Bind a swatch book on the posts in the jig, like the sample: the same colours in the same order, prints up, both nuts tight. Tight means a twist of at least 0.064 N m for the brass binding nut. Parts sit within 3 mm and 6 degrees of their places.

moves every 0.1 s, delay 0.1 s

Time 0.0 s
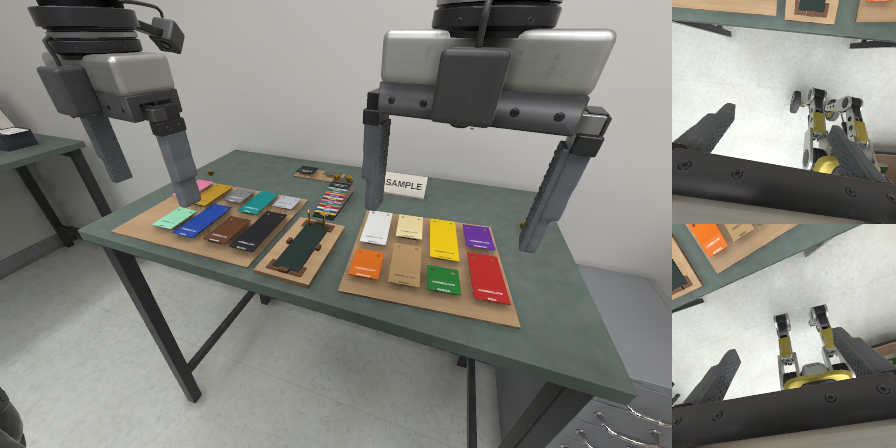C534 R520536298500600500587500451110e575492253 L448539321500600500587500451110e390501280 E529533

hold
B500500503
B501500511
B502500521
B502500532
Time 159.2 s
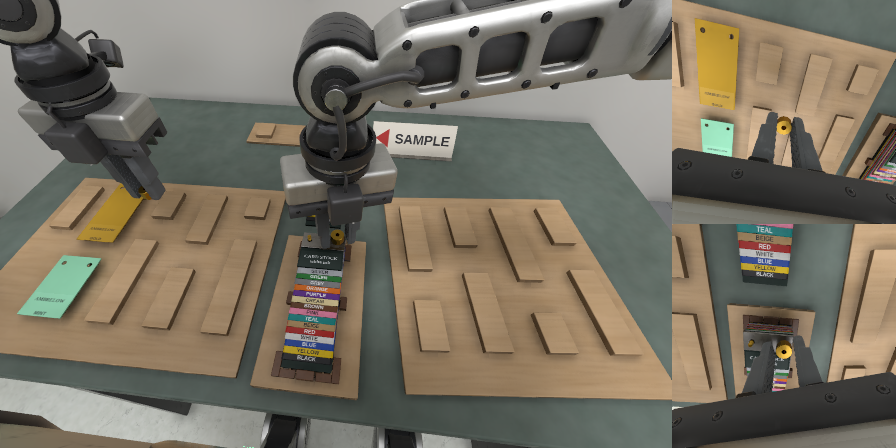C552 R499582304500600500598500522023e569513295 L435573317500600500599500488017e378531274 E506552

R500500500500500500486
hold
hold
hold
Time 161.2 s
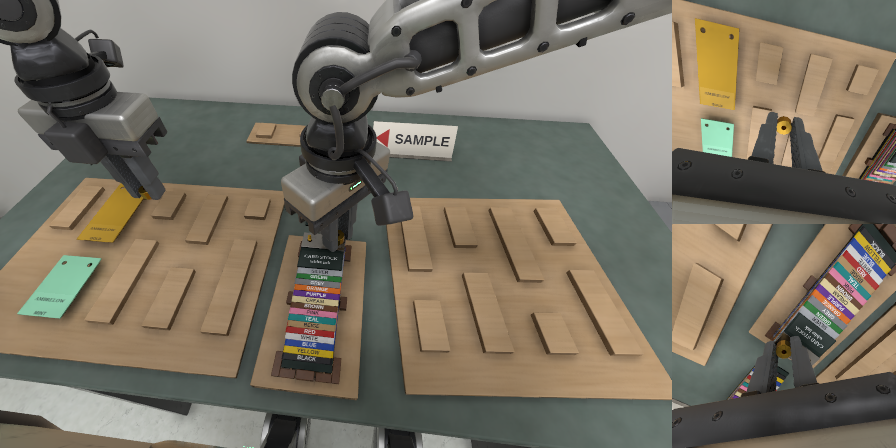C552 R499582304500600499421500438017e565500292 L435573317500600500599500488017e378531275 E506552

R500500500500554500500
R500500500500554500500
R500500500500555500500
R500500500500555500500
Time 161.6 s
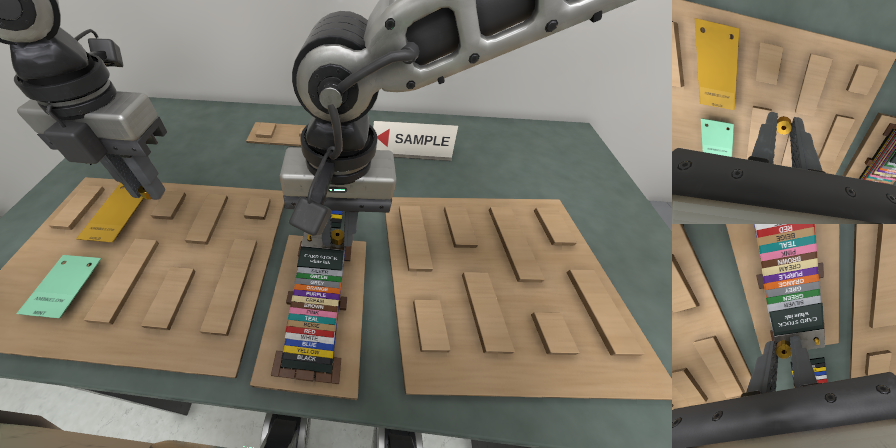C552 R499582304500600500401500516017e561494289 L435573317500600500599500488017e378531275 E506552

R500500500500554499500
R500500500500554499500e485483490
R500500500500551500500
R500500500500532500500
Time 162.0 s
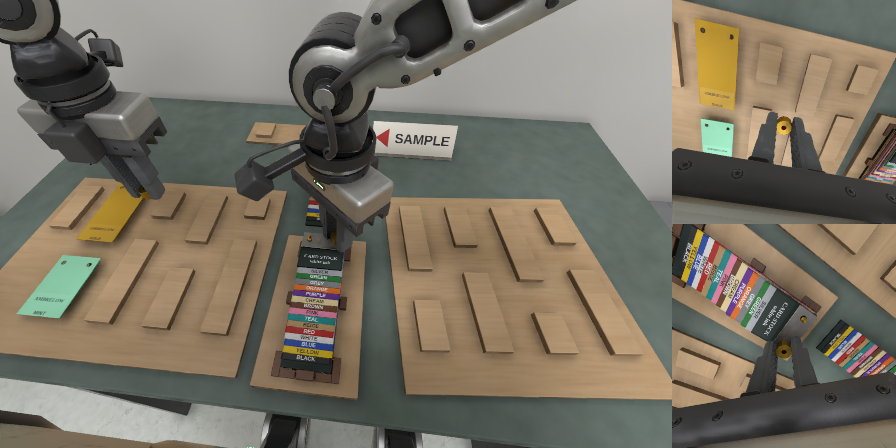C552 R499582304500600500444500583018e556488286 L435573317500600500599500488017e378531275 E506552

R500500500500512500500
hold
hold
R500500501500500500511
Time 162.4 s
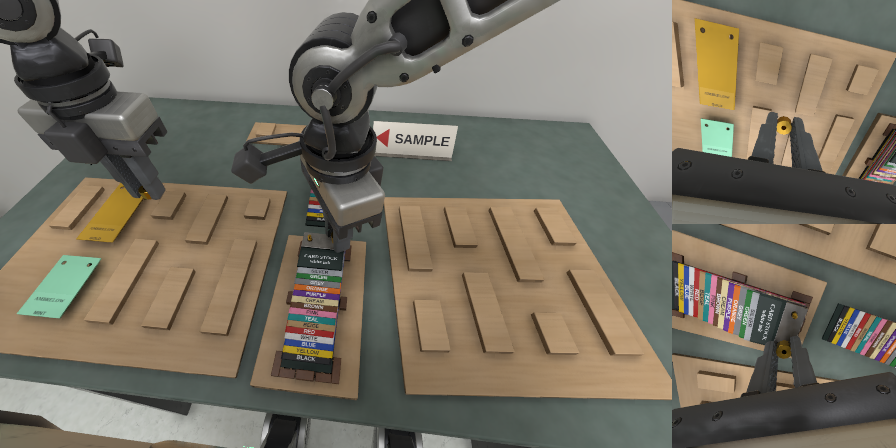C552 R499582304500600500461500592017e554485284 L435573317500600500599500487017e378531275 E506552

hold
R500499500 L501500500
R500493499 L506500499
R503486499 L513501497
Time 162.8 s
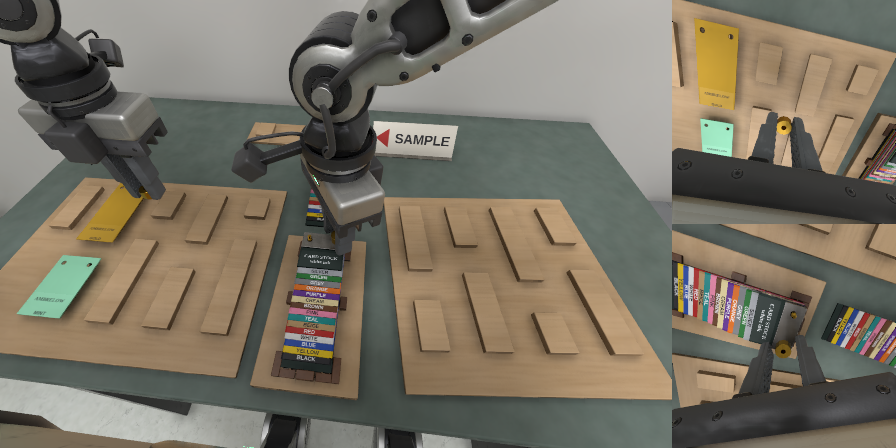C552 R499581304500600500461500592028e555485283 L436573317500600500599500488017e378531275 E506552

R516482498 L525502495
R530482497 L536503494
R542487495 L543503492
R548494494500500500532 L545504491
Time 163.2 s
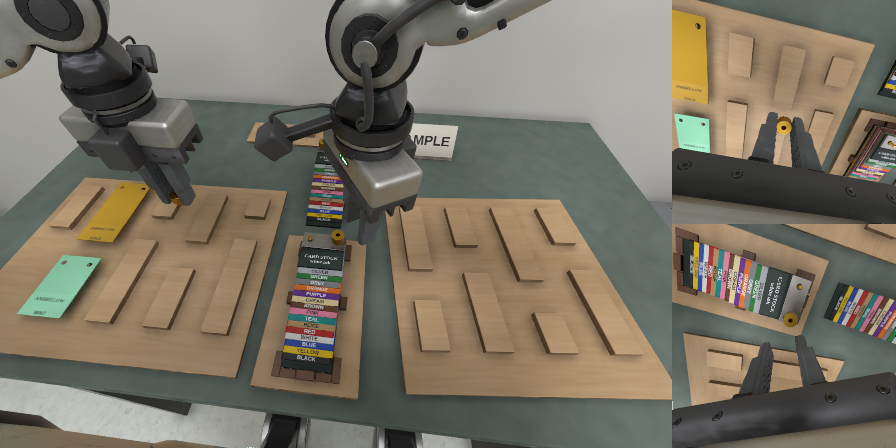C552 R508574303500600500461500592028e562481280 L448574314500600500599500488017e383532282 E506552

R550497494 L546504491
R551497494 L546504491e535501531
R551496494e552512480 L546504492e536499529
R550496494e559526481 L546504492e539499526
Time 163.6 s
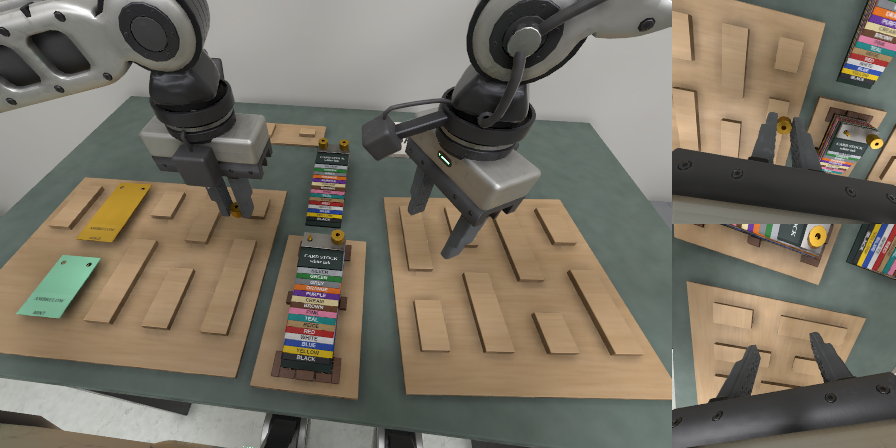C552 R530572300500600500461500592060e582480271 L468575310500600500599500487017e396533296 E506552

R548497494e557534479 L544504492
R544498495e549536477 L539503493
R532498496e535530481 L528502495
R520499498e521522488 L517502497
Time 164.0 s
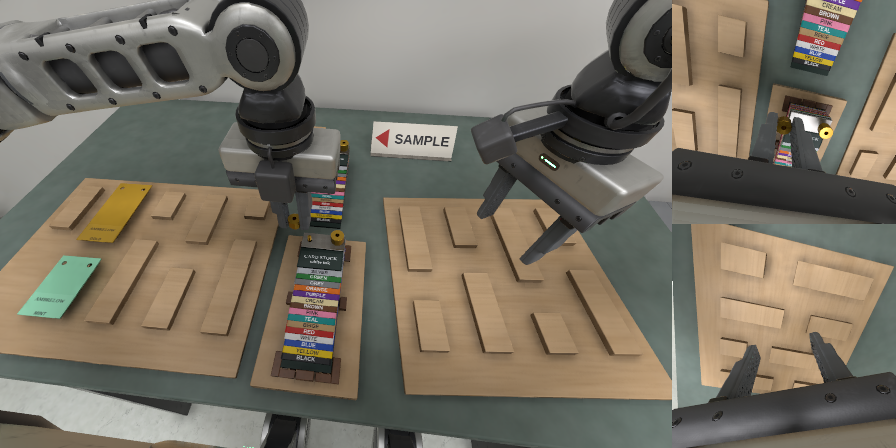C552 R550571297499600500461500592060e606493261 L486577307500600500599500487017e413533306 E506552

R509499499 L508501498
R503500500
hold
hold
L499501499
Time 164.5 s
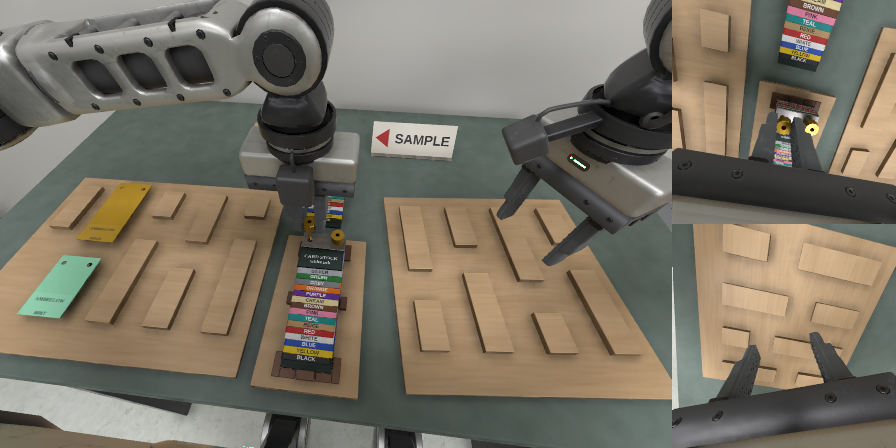C552 R554571297500600500461500592060e612499258 L490577306500600500599500488017e418533308 E506552

L498502497
L499503497
L499504499
L500504500
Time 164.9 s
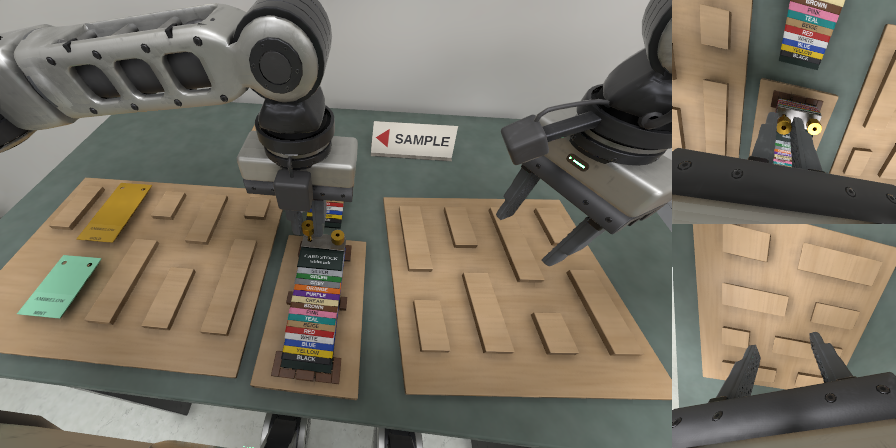C552 R554571297500600500461500592060e612499258 L489579305500600500599500488017e418534307 E506552

L500504500
L500505499
L500505500500504500500
L500505500499523500500
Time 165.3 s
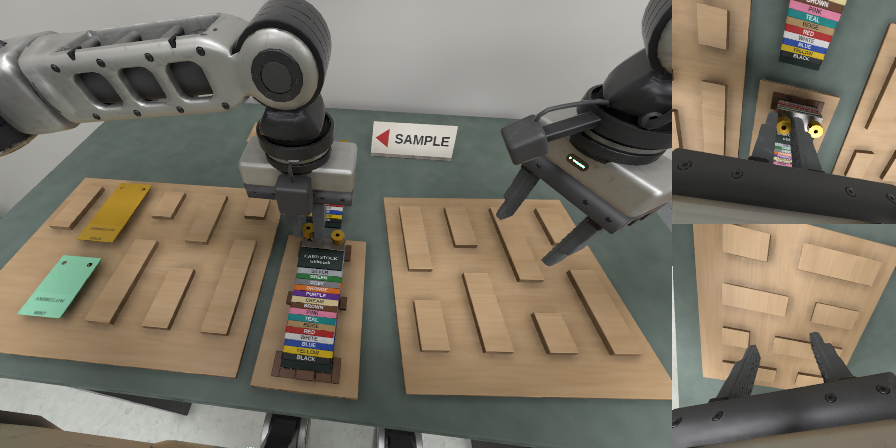C552 R554571297500600500461500592060e612499258 L489580305500600501599500487017e417535307 E506552

L500505500499542500500
L499501501500551500500
L499500500501553500500
L500500500501553500500
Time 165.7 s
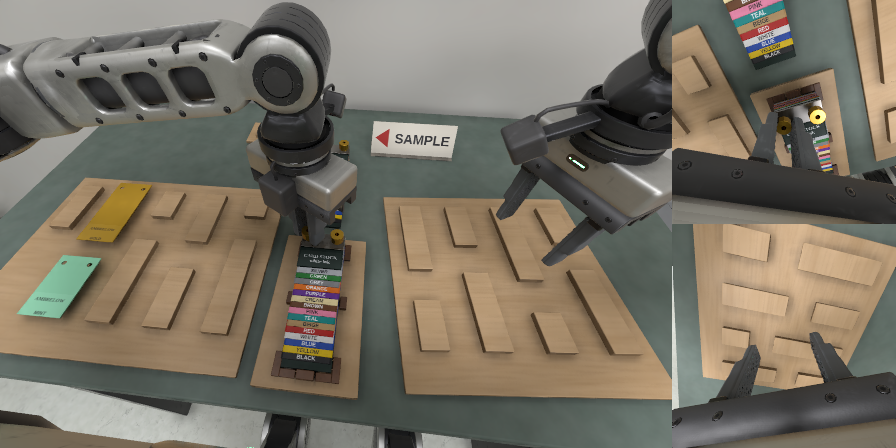C552 R553571297500600500461500592060e612499258 L489581305501600500573499431017e417536307 E506552

L500500501500552501500e501496501
L500500501500552501500
L499500501501553500500
L499500501501553500500
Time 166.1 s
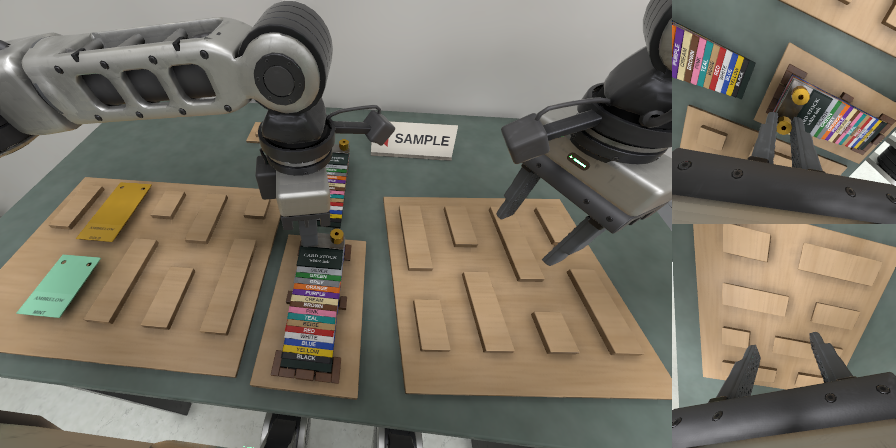C552 R553571297500600500461500592060e612499258 L489581305500600500502500400017e418535308 E506552

L499500501500553500500
L500500502501553500500
L500500502501553500500e500498500
L500500502501553500500
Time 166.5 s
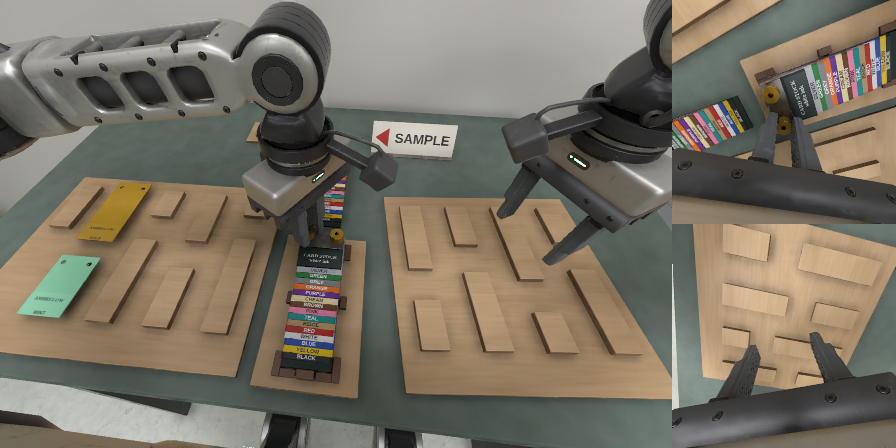C552 R553570297500600500461500592060e612499258 L489581305500600500429500430017e417535307 E506552

L500500502501552500500
L500500502501552500500
L500500502501553500500
L500500502501553500500e498498500
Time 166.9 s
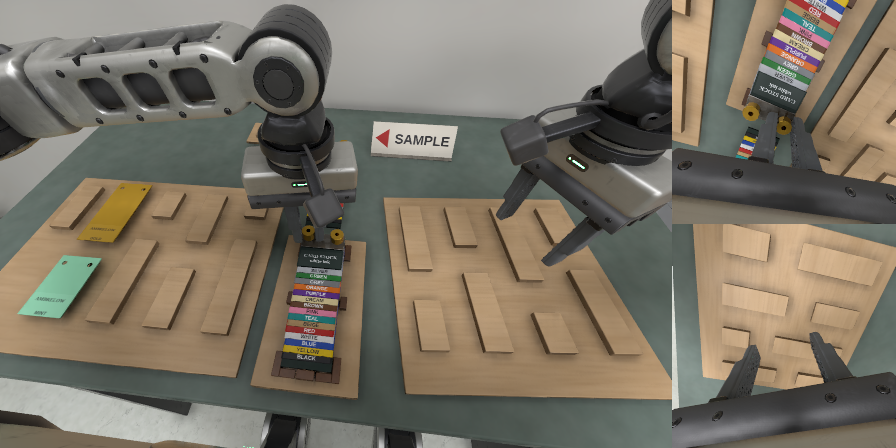C552 R554571297500600500461500592060e612499258 L489581305500600500400500502017e418535307 E506552

L500500502501553500500
L501500502501553500500
L501500502500553500500
L501500502500552500500e499498500
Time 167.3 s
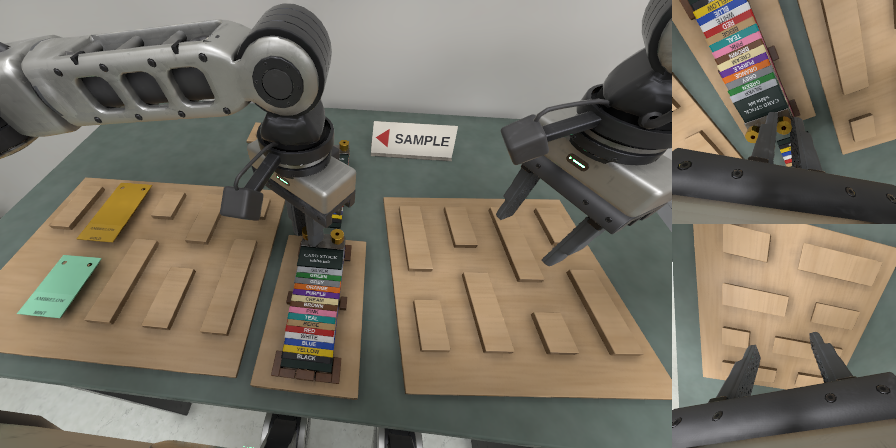C552 R554571297500600500461500592060e612499258 L489581305500600500432500573017e417535307 E506552

L501501501501549500510
L501501501501531499506
hold
L500500500500501500500
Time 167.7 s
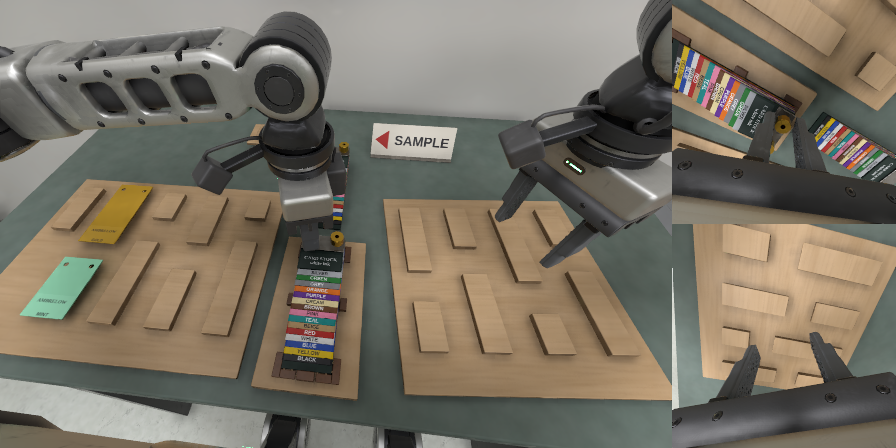C552 R553572297500600500461500592060e612499258 L489582305500600500482500598023e417536307 E506552

L500499500500496500500
L500499500500477500500
L500500500500457500500
L500501500500448500500e499498500
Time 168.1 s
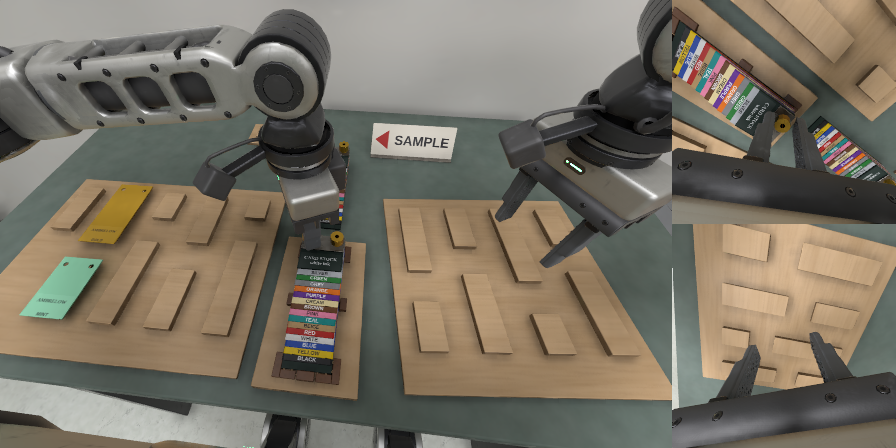C552 R553572297500600500461500592060e612499258 L489582305500600500459500591023e417536307 E506552

L500500500500446500500
L500499500500445500500
L500500500500446500500
L500500500500446500500
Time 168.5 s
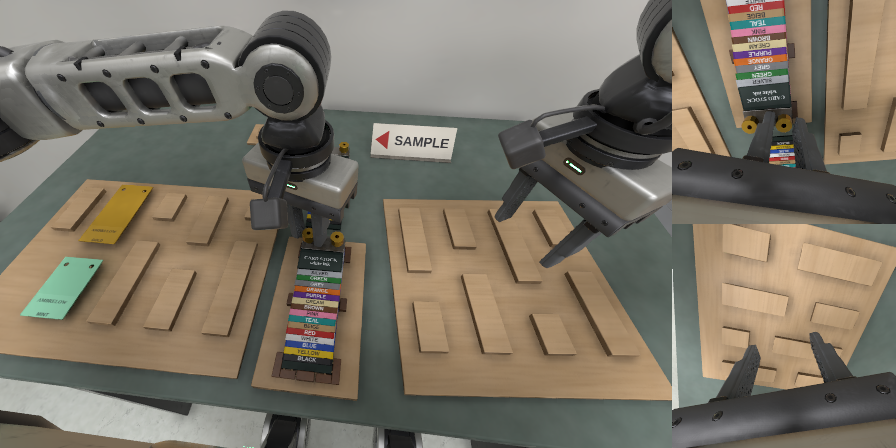C552 R554572297500600500461500592060e612499258 L489582305500600500406500533023e417536307 E506552

L500500500500446500500
L500500500500446500500e500498501
L500500500500445500500
L500500500500445500500
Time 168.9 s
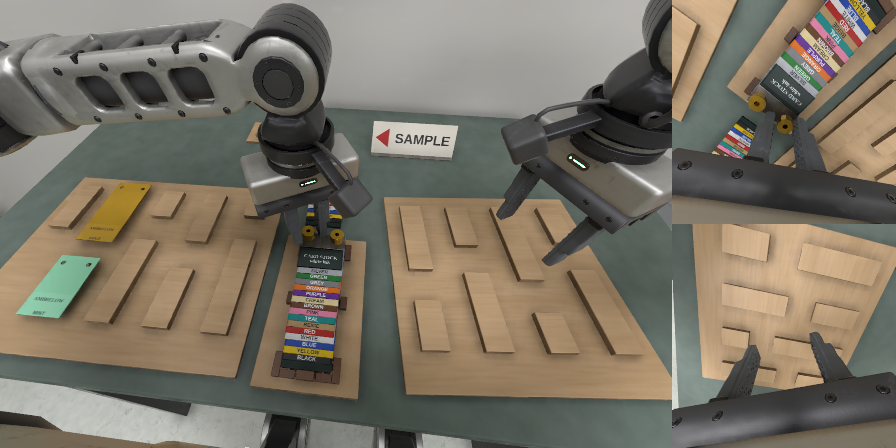C552 R553570297500600500461500592060e612498258 L489580305500600501411500454023e417533307 E506552

L500499500500446500500
L500501500499446500500
L500500500499446500500
L500500500500446500500
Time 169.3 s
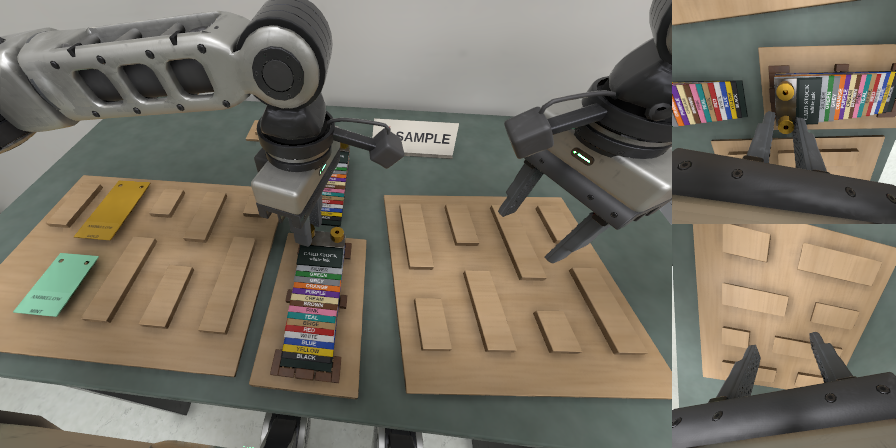C552 R553569297500600500461500592060e612498257 L489580305500600500474500403023e418534307 E506552

L500500500500446500500
L500500499500446500500e499497499
L500500500500445500500
L500501500500445500500
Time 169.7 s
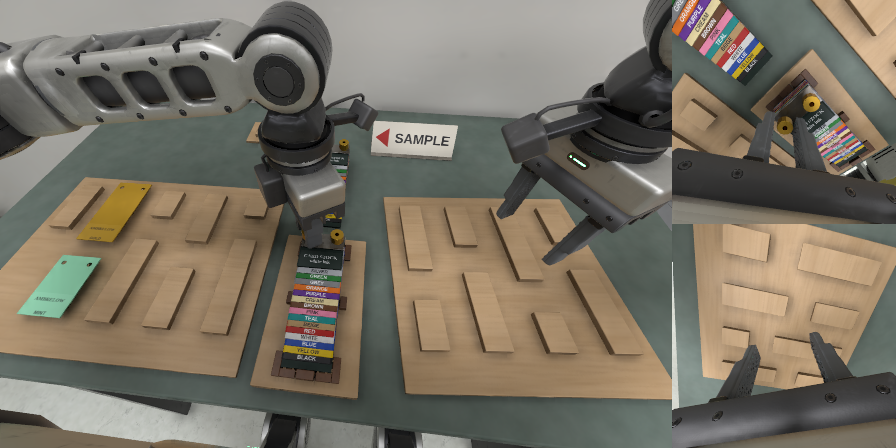C552 R553571297500600500461500592060e612500258 L489582305500600500553500415023e418536307 E506552

L500501500500446500500
L500499500500446500500
L500500500500446500500e498500500
L500500500500446500500
